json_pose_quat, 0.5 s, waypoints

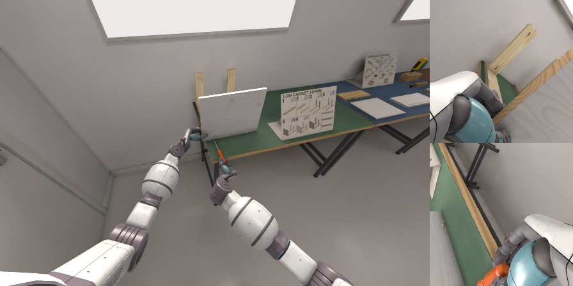R 679 -25 813, 95 32 -4, 17 -59 -79, 13, tips 21 38 153, 33 72 154, 8 69 154. L 862 96 861, 44 -87 -24, -89 -45 0, 12, tips 22 -43 152, 34 -75 155, 10 -76 154. Base. Head 2 46. Camera 128 3 1536, 69 3 -72, 4 -100 0
{"right": {"position": [0.679, -0.025, 0.813], "rotation": [0.402, -0.691, 0.204, -0.565], "gripper": 0.013, "thumb": [0.021, 0.038, 0.153], "index": [0.033, 0.072, 0.154], "middle": [0.008, 0.069, 0.154]}, "left": {"position": [0.862, 0.096, 0.861], "rotation": [0.322, 0.671, -0.413, 0.526], "gripper": 0.012, "thumb": [0.022, -0.043, 0.152], "index": [0.034, -0.075, 0.155], "middle": [0.010, -0.076, 0.154]}, "base": [0.000, 0.000, 0.000], "head": [0.036, 0.802]}

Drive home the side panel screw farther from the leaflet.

{"right": {"position": [0.680, -0.025, 0.812], "rotation": [0.312, -0.715, 0.094, -0.619], "gripper": 0.000, "thumb": [0.026, 0.063, 0.145], "index": [0.030, 0.056, 0.147], "middle": [0.008, 0.061, 0.151]}, "left": {"position": [0.861, 0.095, 0.861], "rotation": [0.324, 0.669, -0.414, 0.525], "gripper": 0.000, "thumb": [0.025, -0.069, 0.142], "index": [0.031, -0.058, 0.148], "middle": [0.008, -0.061, 0.148]}, "head": [0.044, 0.801]}
